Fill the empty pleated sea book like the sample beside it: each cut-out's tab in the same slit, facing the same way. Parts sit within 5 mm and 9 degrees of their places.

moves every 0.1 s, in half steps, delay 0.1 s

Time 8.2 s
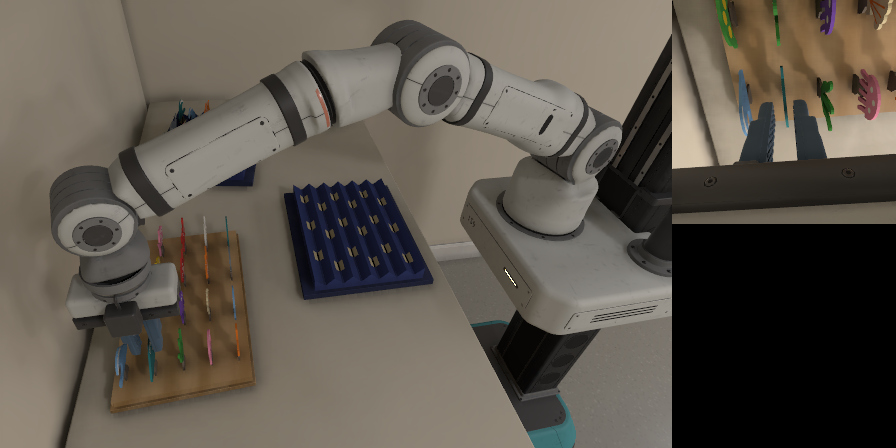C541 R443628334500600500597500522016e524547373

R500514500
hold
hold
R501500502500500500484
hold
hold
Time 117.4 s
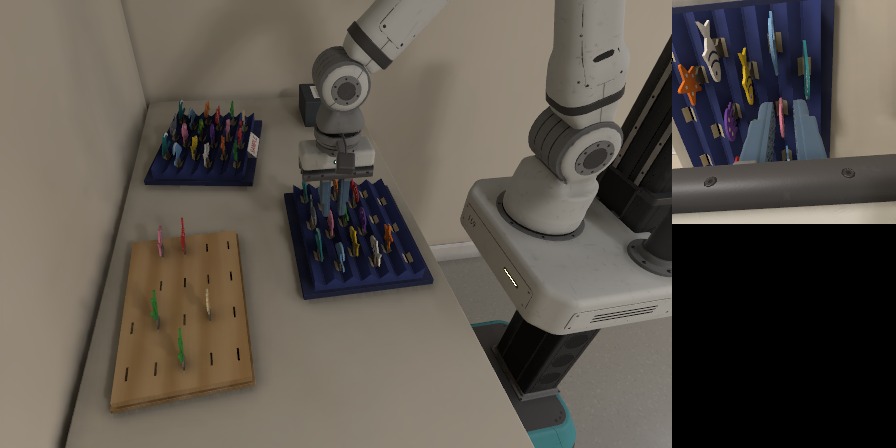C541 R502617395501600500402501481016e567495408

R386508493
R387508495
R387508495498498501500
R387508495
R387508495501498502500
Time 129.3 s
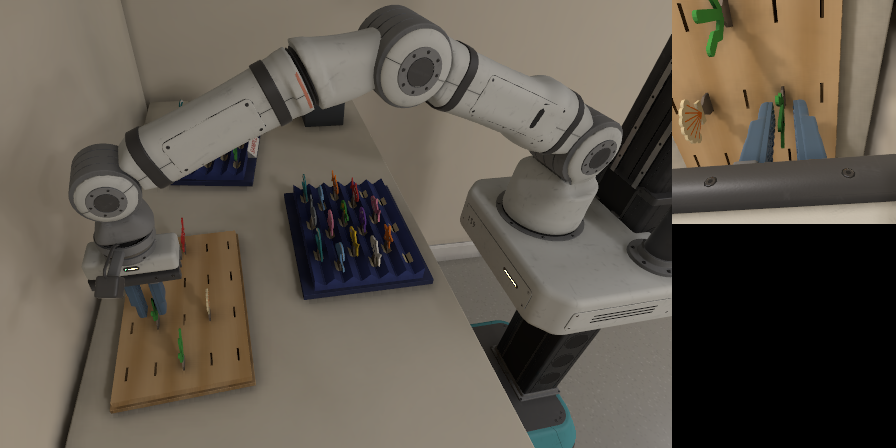C541 R438632353500600500403500477016e521545383

hold
R500498500500500500485
hold
hold
hold
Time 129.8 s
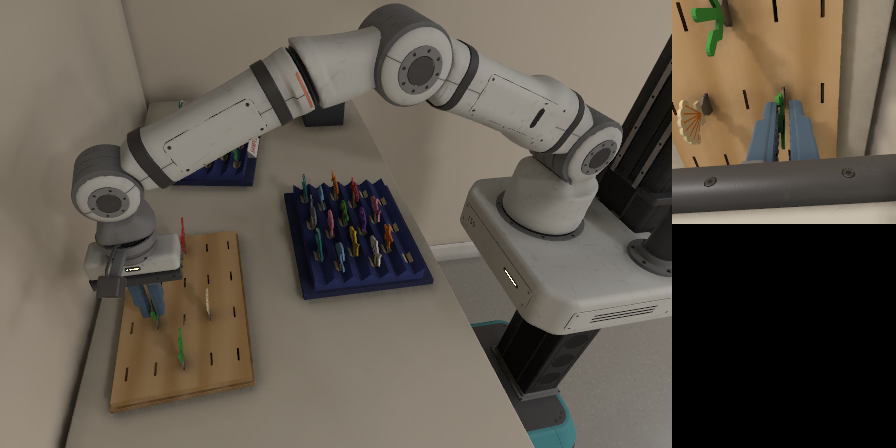C541 R438632353500600500403500477004e521545383

hold
hold
R500484500
R500466500
R503436500
R508418506
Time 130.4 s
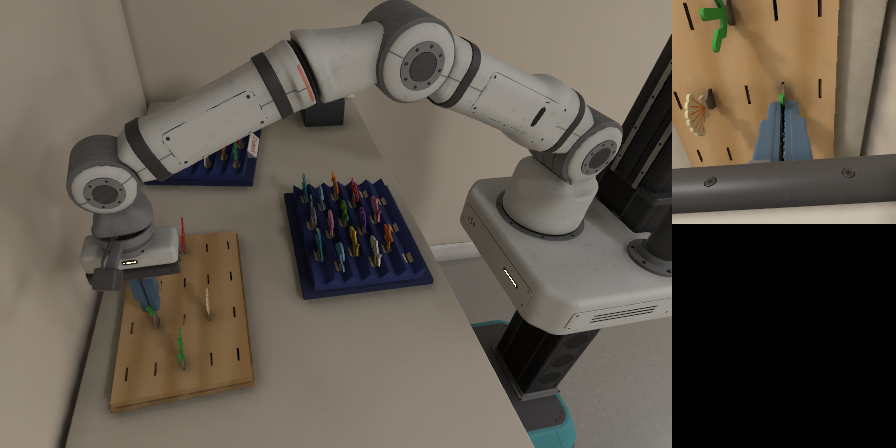C541 R438628353500600500403500477002e521544383

R525408524
R542418545
R561442564
R574468577
R582488580
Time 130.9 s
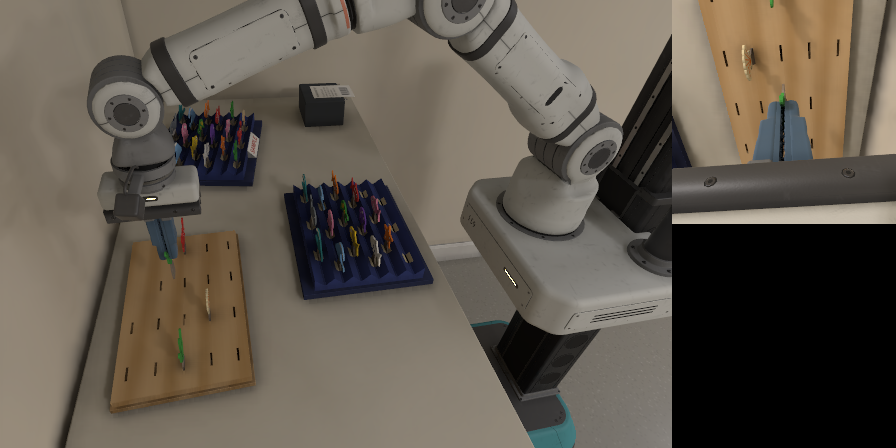C541 R448610363500600499403500477002e531527389

R583498582
R581502583
R581504583502502499500
R581502583
R581502583502502499500
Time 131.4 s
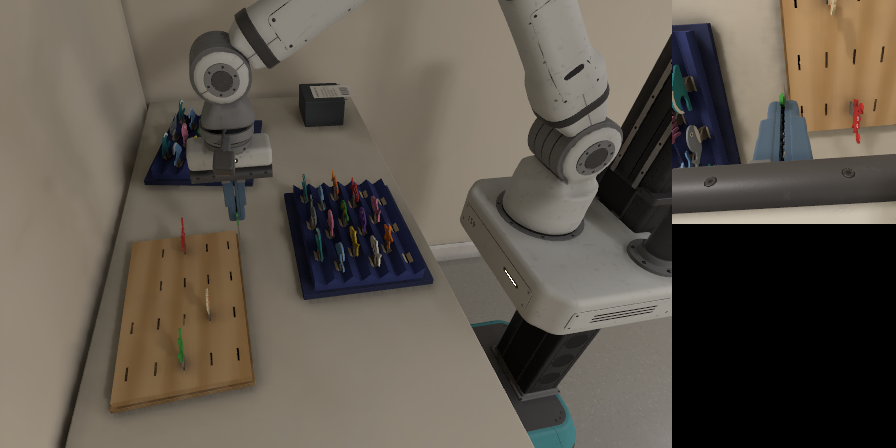C541 R469610384500600500402499478002e547508400

R581502583
R581504583500502500500
R580502582
R581502583500502497500
R581502583500502497500
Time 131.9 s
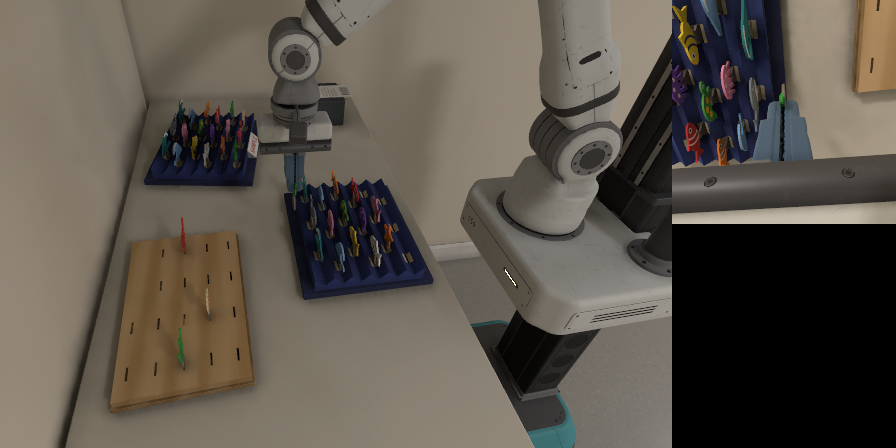C541 R490610405499600499402499479002e562498410

R581504583
R581504583
R581504583502502499500
R580502582
R578502579
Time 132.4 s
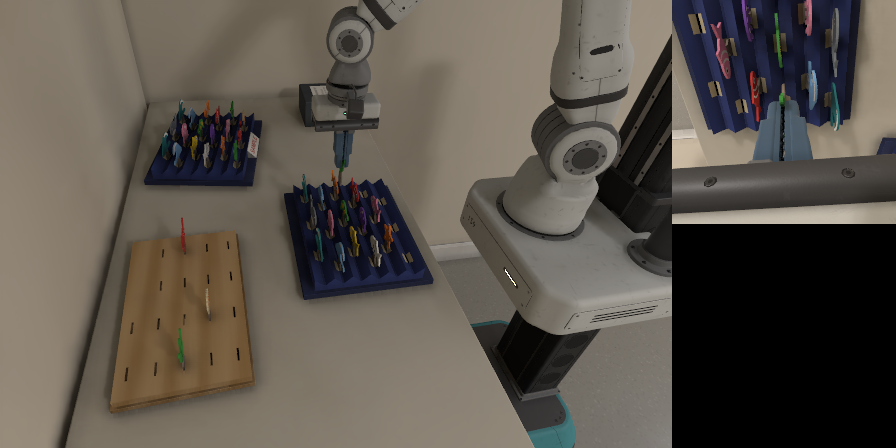C541 R509612424500600499402500481002e577492418

R562502563
R544502544
R522500523
hold
hold
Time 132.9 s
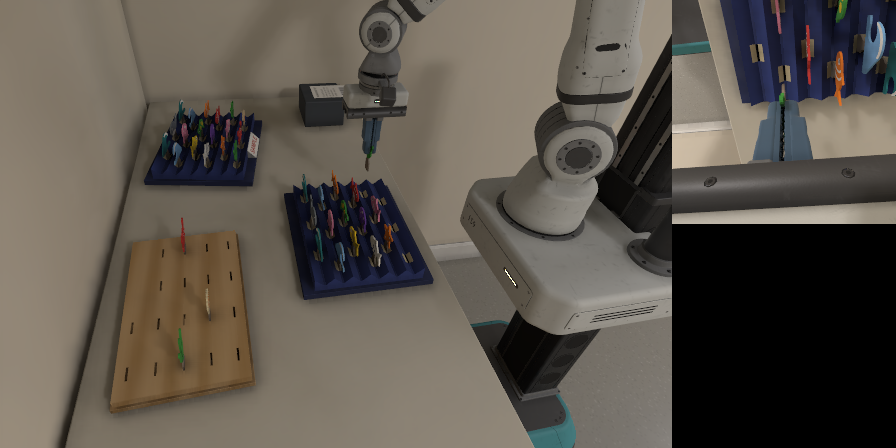C541 R523612438500600500402500481002e586490420

hold
hold
R500518500
R497538500
R497562500
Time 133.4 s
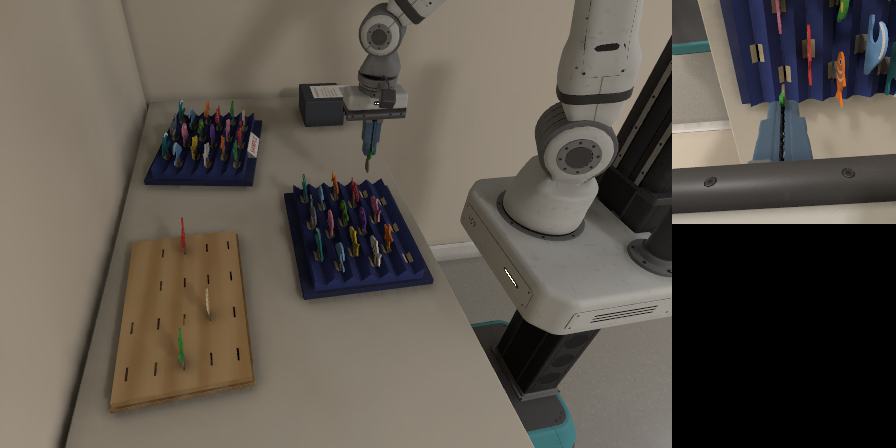C541 R523614438500600500402500481002e586490420

R497572500
R499562498
R500544500
R502528499
R502520499
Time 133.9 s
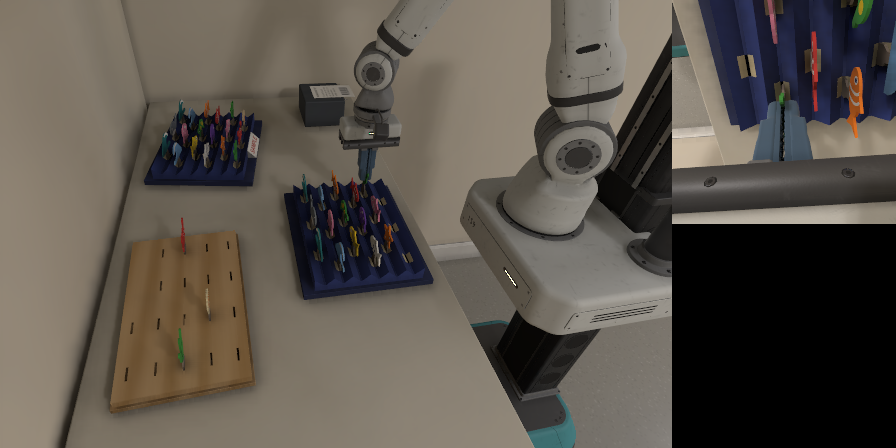C541 R522629438501600500402501481002e573494424

R500516500
R500516500
R498510501
hold
hold
R500500500
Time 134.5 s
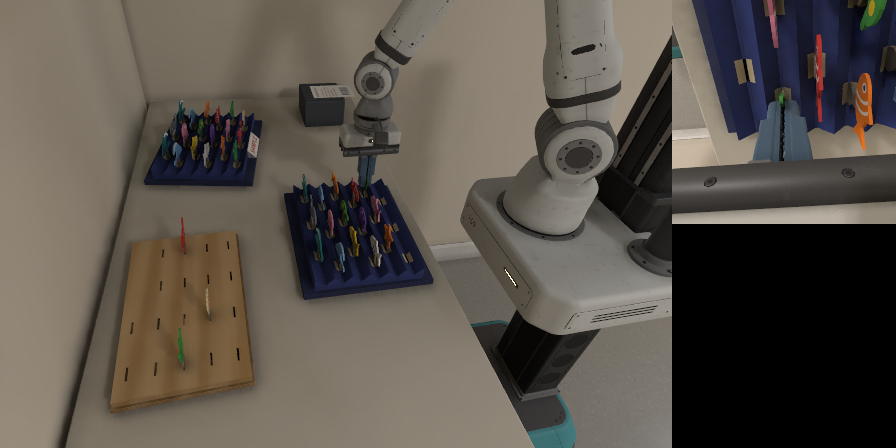C541 R522632438501600500402501481002e569495425

hold
hold
hold
R500500500500500500514
hold
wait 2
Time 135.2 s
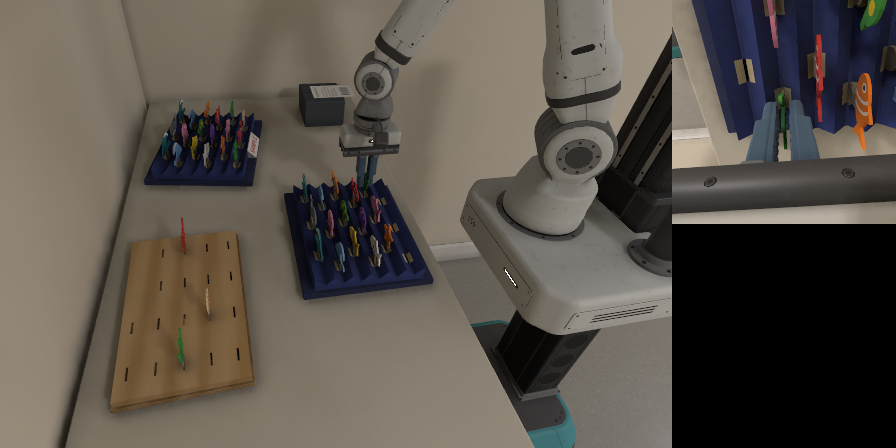C541 R522632438500600500402500481013e569495425

hold
hold
R500492500
R500476500
R496454495
